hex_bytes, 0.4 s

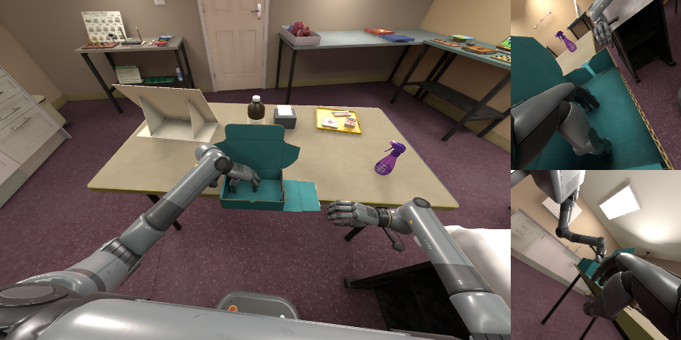R 292 592 279, -75 65 16, -63 -76 12, 42, tips 17 18 124, 26 76 125, 6 77 124, -15 78 121. L -43 571 400, 1 100 -1, -98 1 -19, 65, tips 17 -5 123, 27 -85 125, 6 -88 124, -16 -87 121. Base. Head 6 49. Camera 1309, 0 75 66, 100 0 0

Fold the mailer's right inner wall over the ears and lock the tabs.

7B8780A585556DC8E485080080080080080080080080C800800800800800800800800800800570800800800800800800800800800800800800800800800800800
